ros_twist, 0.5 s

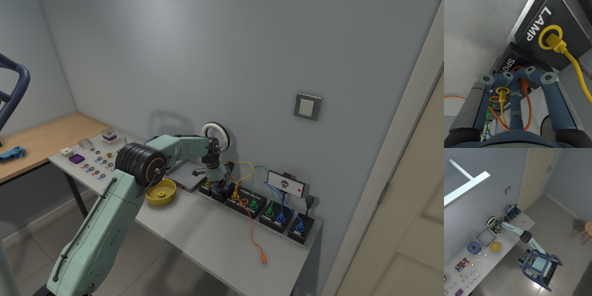R 635 40 59, 20 -11 -97, 98 8 19, 2, tips 0 -7 143, 10 1 144, -11 -1 144. Base. Camera -42 -449 818, 68 49 -54, 58 -82 -1

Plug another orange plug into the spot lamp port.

twist: {linear: {x: -0.001, y: 0.000, z: 0.026}, angular: {x: 0.01, y: -0.35, z: 0.00}}
gripper: {position: 0.027}
thumb: {thumb_x: 0.000, thumb_y: -0.015, thumb_z: 0.005}
index: {index_x: 0.017, index_y: 0.012, index_z: 0.007}
middle: {middle_x: -0.016, middle_y: 0.016, middle_z: 0.005}
cmd_vel: {linear: {x: 0.000, y: 0.000}, angular: {z: 0.000}}
